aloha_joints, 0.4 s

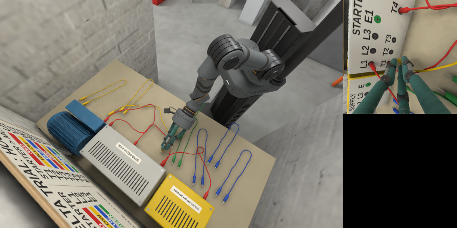R joints -91 86 55 124 -14 -63 -132, 549 324 76, 67 48 -57, 27 -87 -41, 15. Torso joints 822. Base. Camera 586 518 831, -13 -43 -90, -97 25 3
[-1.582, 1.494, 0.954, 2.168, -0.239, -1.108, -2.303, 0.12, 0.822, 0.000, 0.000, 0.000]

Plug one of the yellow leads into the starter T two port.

[-1.546, 1.392, 1.010, 2.045, -0.219, -1.033, -2.288, 0.00, 0.822, 0.000, 0.000, 0.000]
